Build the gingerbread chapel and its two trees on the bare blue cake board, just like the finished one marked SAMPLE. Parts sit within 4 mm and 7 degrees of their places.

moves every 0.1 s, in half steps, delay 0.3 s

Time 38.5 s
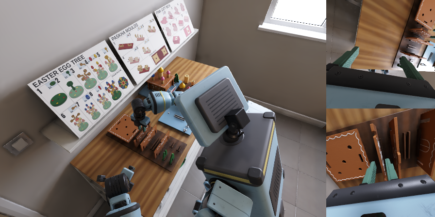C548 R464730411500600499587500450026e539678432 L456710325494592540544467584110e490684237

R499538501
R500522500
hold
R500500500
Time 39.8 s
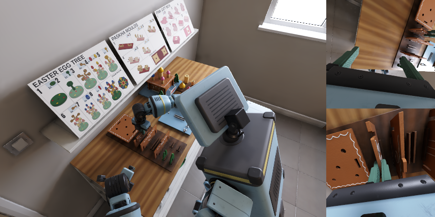C548 R464739411500600499586500449007e539683433 L456710325494592540544467584110e490684237

R512404505500492500500
R523400516500484500500
R537408525500476500500e526446534
R554428535500464500500e541454559
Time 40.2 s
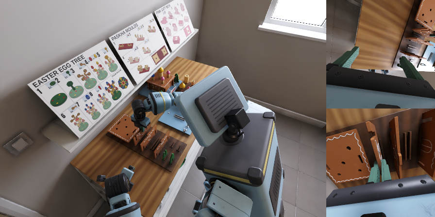C548 R464729412500600499586500450007e539678432 L456710325494592540544467584110e490684237

R569450546501452499500
R575478551500448497500
R576498553499446499500
R576518553499446499500
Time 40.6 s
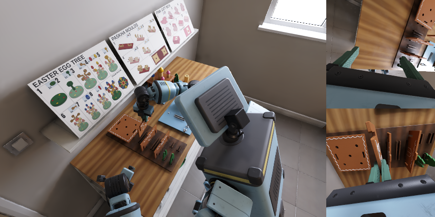C548 R472710417500600500594500467007e546666440 L456710325494592540544466583110e490684237

R578528554499446499500
R578534551500446497500
R578536551501446499500
R578538551500446500500e575526557
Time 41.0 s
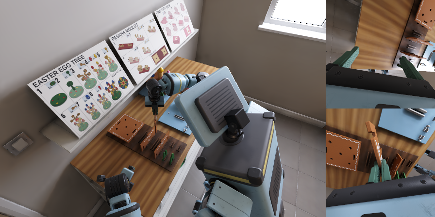C548 R488708428500600500600500506007e559666458 L456710325494592540544466583110e490684237

R576538553499446499500e576524550
R576542553499446499500e579524544
R575544551499446499500e580526540
R573548550500450497500e577532532
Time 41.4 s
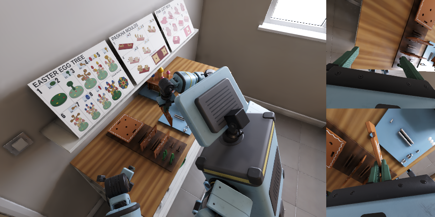C548 R507716441500600500587500549007e579673475 L456710325494592540544466583110e490684237

R567548545501454499500
R545542530500468500500
R525534517500482500500
R512520508
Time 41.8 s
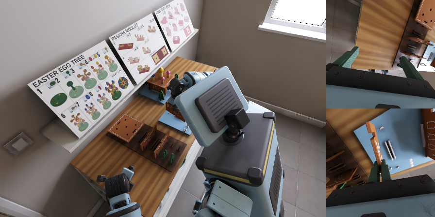C548 R521725451501600499565500576007e592678481 L456710325494592540544467584110e490684237

R503506503500498500500
hold
hold
hold
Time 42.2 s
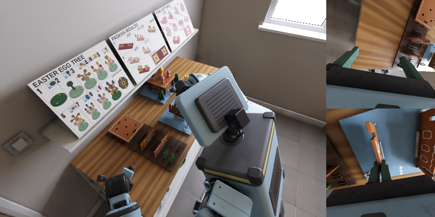C548 R528732456501600500551500586007e600682483 L456710325494592540544467584110e490684237

R499504499
R499508499499500499500
R501512499
R501512499
R500510500
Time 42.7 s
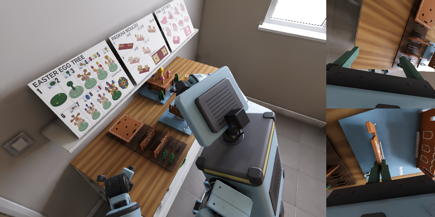C548 R528733455501600499551500586007e600683483 L456710325494592540544467584110e490684237

R500510500
R500510500500498500500
R500510500
R500510500
